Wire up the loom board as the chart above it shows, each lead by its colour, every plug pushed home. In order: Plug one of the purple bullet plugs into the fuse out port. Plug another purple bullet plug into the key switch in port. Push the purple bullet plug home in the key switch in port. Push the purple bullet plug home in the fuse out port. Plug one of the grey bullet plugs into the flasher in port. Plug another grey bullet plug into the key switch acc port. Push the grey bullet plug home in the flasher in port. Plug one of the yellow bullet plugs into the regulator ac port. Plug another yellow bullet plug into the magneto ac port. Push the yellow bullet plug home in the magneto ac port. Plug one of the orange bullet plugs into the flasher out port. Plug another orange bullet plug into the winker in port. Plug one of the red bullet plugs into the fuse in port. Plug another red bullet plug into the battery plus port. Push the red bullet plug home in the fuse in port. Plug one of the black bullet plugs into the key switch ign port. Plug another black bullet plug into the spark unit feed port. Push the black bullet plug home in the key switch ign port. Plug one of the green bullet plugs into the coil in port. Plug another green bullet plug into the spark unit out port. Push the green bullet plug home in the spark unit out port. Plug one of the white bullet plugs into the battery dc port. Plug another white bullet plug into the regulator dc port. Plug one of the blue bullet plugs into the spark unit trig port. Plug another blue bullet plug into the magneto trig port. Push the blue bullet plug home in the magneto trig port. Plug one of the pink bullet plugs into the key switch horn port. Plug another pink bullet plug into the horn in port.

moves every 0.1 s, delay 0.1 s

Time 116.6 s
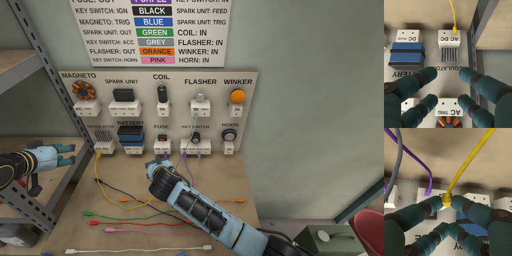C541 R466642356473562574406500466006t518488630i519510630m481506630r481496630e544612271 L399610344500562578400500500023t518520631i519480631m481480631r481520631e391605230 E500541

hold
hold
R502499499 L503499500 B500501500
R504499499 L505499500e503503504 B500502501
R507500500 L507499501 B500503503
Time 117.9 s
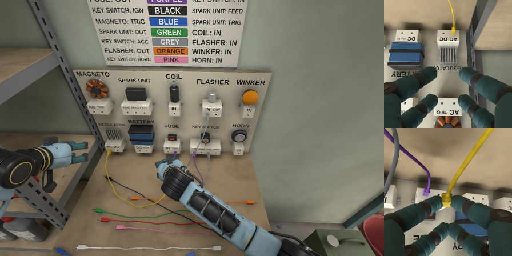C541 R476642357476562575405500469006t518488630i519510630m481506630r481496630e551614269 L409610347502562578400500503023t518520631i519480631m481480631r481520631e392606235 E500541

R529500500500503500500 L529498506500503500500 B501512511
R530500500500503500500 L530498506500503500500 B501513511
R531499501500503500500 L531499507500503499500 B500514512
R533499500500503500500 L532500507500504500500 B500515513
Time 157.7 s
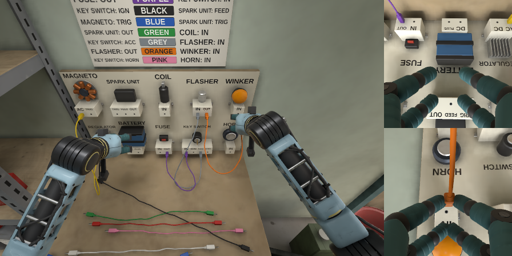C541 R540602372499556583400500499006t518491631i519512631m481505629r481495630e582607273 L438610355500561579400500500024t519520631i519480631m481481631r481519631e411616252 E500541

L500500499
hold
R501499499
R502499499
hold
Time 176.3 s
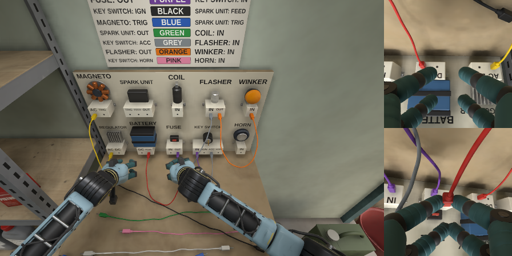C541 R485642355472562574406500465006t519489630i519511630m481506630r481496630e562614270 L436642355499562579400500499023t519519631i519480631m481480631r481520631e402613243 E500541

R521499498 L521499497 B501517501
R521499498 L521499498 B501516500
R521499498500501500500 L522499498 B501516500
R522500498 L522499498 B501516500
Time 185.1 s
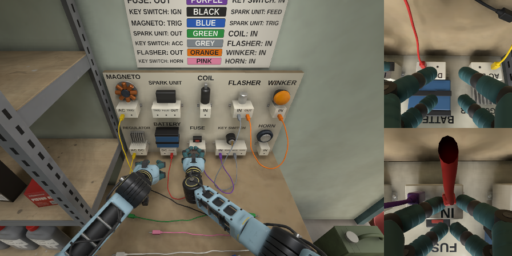C541 R499653382500526597400500500011t518490627i519517631m481510631r481492631e545610275 L461643355500562579400500500023t519519631i519480631m481480631r481520631e418620250 E500541

R502503480t501497501
R501501472r500500499
R501499475t500499500
Rm500504500r500496500
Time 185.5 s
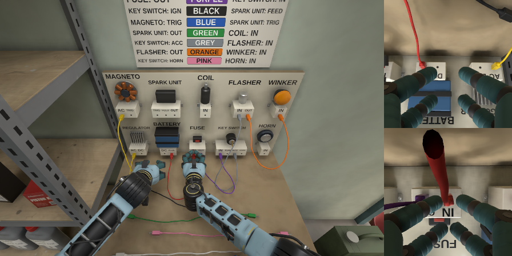C541 R500654375500526597400500500014t519487629i519517631m481510631r481492630e549614269 L461643354500562579400500500023t519519631i519480631m481480631r481520631e417620248 E500541

Rt500500501m500506500r500492501
Rt500499502
Rt500498502m500504500
Rr500497500
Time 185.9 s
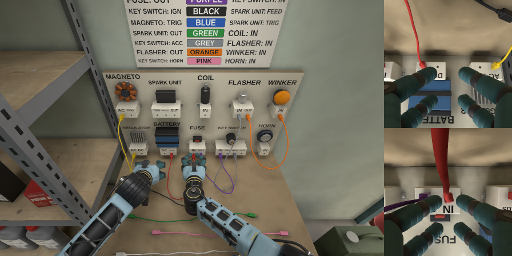C541 R500654373500526597400500500015t519486630i519517631m481515631r481486631e550615267 L461643354500562579400500500023t519519631i519480631m481480631r481520631e417620249 E500541

Rt500503501i500494500m500496500r500505500
Rr500505500
R501500500t500504500i500494500
R501500501t500501500i500498500m500499500r500501500
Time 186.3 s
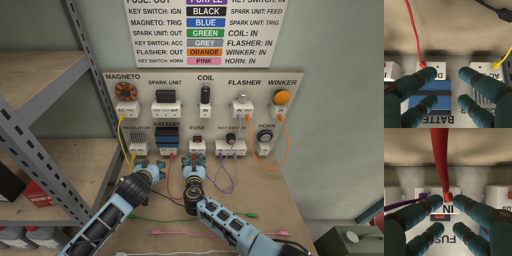C541 R500654373500526597400500500008t519488631i519512631m481513631r481488631e550616268 L461643354500562579400500500023t519519631i519480631m481480631r481520631e417620249 E500541

R500499503t500508497i500488495m500489496r500511495
R500499506t500502500i500499500m500498500r500501500
R501499509t500506497i500489495m500490496r500510496
R501498511t500506497i500488495m500491496r500509496
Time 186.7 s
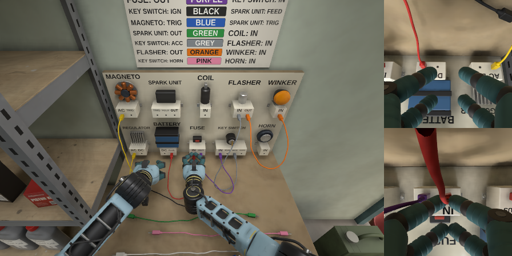C541 R500654375500526597400500500001t519491630i519508630m481508630r481493630e550615269 L461642354500562579400500500023t519519631i519480631m481480631r481520631e417620249 E500541

R502498513t500504499i500493497m500496498r500505498
R502499515t500505499i500492497m500495498r500505498
R503499516i500491496m500494497r500506497
Rt500507498i500490497m500492497r500508497
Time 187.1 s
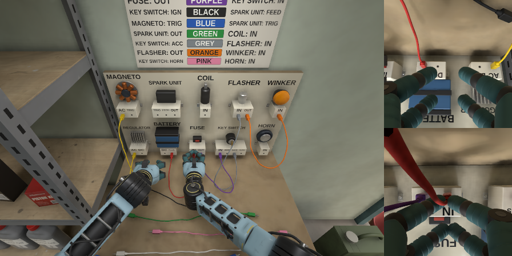C541 R500654378500526596400500500001t519490630i519507629m481507629r481494629e548613272 L461642355500562579400500500023t519519631i519480631m481480631r481520631e417620250 E500541

Rt499508497i500489496m500491496r500509496
Rt499509496i500488495m500490495r500510495
Rt499510496i500487495m500489495r500511495
Ri500486494m500488494r500512494
Rt500511496 L501501500
R502499506t500506497i500492497m500494496r500506496 L501501495
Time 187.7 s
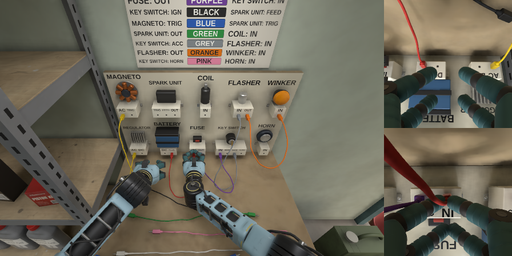C541 R500654379500527596400500500000t519490630i519507628m481506629r481495629e547613273 L461642355500562579400500500023t519519631i519480631m481480631r481520631e418620251 E500541

R501499504501500500500t499497500i500504501m500505500r500495500 L501501488
R501499502t499491501i500512503m500512502r500487502 L501501478
R500499500t499491501i500514503m500512502r500486502 L501501470
R500499497t500491502i500513503 L500500465
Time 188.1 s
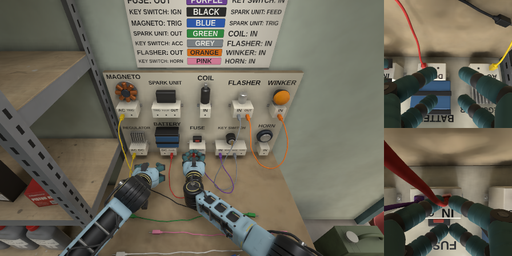C541 R500654379500527596400500500007t519487630i519510629m481510629r481491629e547613272 L461643350500562579400500500023t519519631i519480631m481480631r481520631e416620246 E500541

R500497493499500500500t500494501i500506501 L500499462
R501490484494500500500t500495501i500501500 L500498462
R502481472487501500500 L501499463
R504475455480504501500t501500500 L501499464
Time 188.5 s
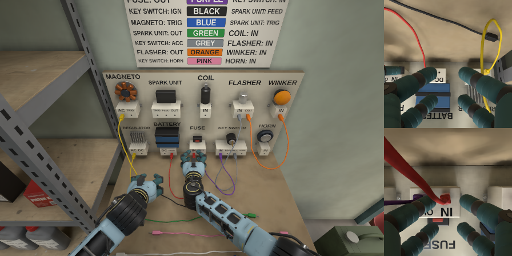C541 R499653376500529596400500500026t518479631i519521631m481519631r481480631e549614269 L461643337500562579400500500023t519519631i519480631m481480631r481520631e413620236 E500541

R506474441476509502500t500502500e512515473 L499500464
R510482433479518503500t500503500 L494500465
R515492433486527502500 L489500467
R519500436492534502500 L481500473
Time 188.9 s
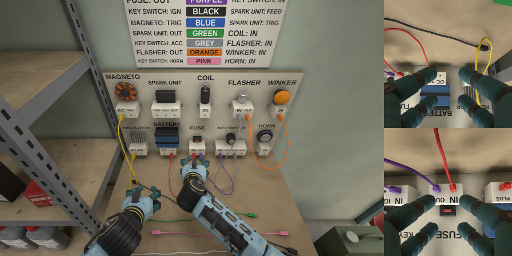C541 R501645358508552585400499510025t519479631i519520631m481519631r481480631e553620260 L460642325500562579400500500023t519519631i519480631m481480631r481520631e408618227 E500541

R522504440496537501500 L474500479
R529505442498538501500 L469500488
R538506443499538501500 L467500496
R550505447499535501500 L468500505
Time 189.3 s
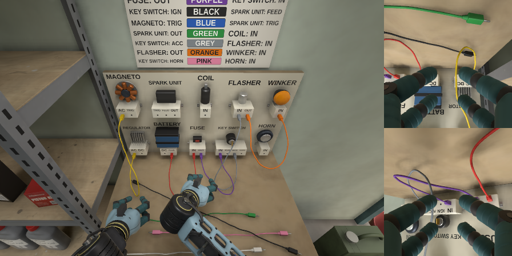C541 R510646337539558571412499548023t519480631i519520631m481519631r481480631e547623249 L452643318500562579400500500023t519519631i519480631m481480631r481520631e399611219 E500541

R560504453499531500500e507506467 L471499513
R567504458499528500500e503505458 L477499521
R570504461499526500500e501502455 L484499528
R571504462499525500500e498499455 L491499532
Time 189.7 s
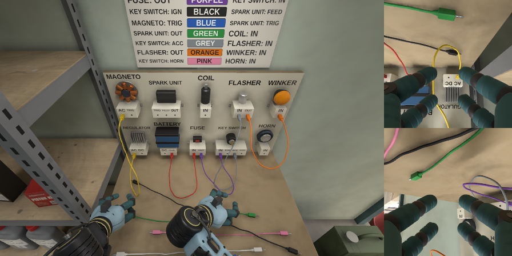C541 R529648320561560552436499577023t519480631i519520631m481519631r481480631e549625237 L441643321500562579400500500023t519519631i519480631m481480631r481520631e392605220 E500541

R571503462499525500500e501497461 L496498534
R572504462499525499500e497495464 L499498534
R571505463499525500500e500495471 L501499533
R566511466499527503500 L501499528
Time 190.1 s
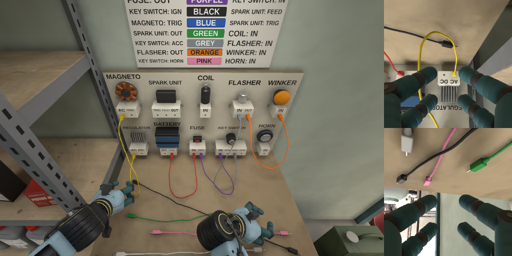C541 R554649307572562531461499592023t519480631i519520631m481519631r481480631e549624222 L439643333500562579400500500023t519519631i519480631m481480631r481520631e393607229 E500541

R557517470498528507500 L501499520
R539521480498524510500 L501499511
R520520489499518510500 L501499504
R507514496500511507500
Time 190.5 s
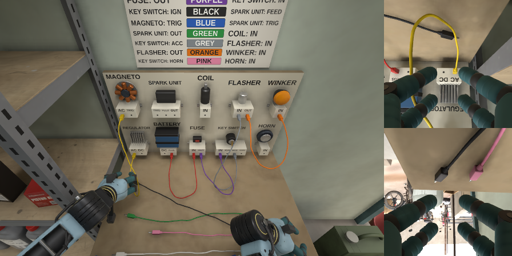C541 R574655296573568507491500600023t519480631i519520631m481519631r481480631e548623218 L438643342500562579400500500023t519519631i519480631m481480631r481520631e395610235 E500541

hold
hold
R500500499
hold
